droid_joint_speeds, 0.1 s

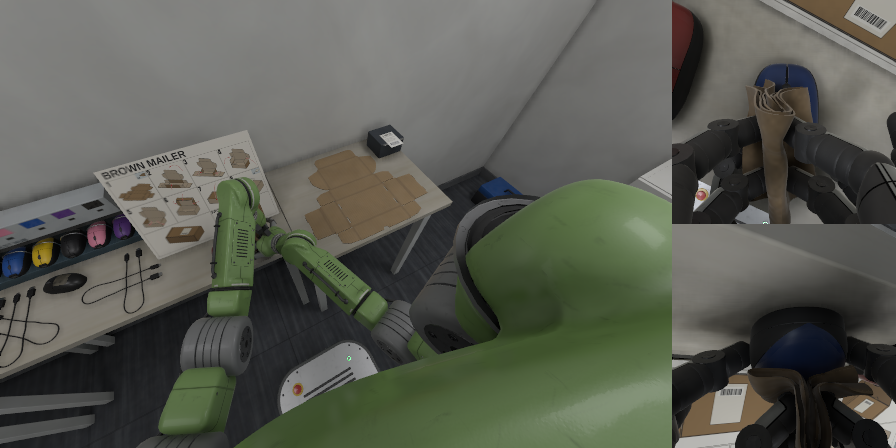R joints -21 -34 65 61 23 -45 -92, 571 19 810, 71 40 -57, -49 87 0, 50, tips 19 -25 144, 18 41 148, -18 95 135, -18 -71 146. L joints -24 3 56 49 128 122 -85, 565 24 834, 21 8 -97, 43 -90 1, 2, tips 19 2 147, 18 -16 146, -18 -12 147, -18 6 147. Torso joints 655. Base. Camera 94 -33 1490, 50 -26 -83, -46 -89 0

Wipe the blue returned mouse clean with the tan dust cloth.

[0.01, 0.01, 0.00, -0.01, 0.01, 0.00, -0.01, 0.72, 0.000, 0.000, 0.000, 0.000, 0.000, 0.000, 0.000, 0.000, 0.000, 0.000, 0.000, 0.000, -0.01, 0.14, -0.07, -0.09, 0.01, -0.02, 0.02, 1.00, 0.000, 0.000, 0.000, 0.000, 0.000, 0.000, 0.000, 0.000, 0.000, 0.000, 0.000, 0.000, -0.001, 0.000, 0.000, 0.00]
